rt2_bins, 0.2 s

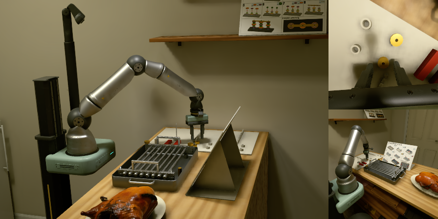R 546 322 47, 0 0 -100, -85 -53 0, 42. Base. Camera 1052 -1711 690, -31 92 -23, 95 31 -4

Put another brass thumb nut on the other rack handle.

0 128 128 116 128 128 128 157 128 128 128
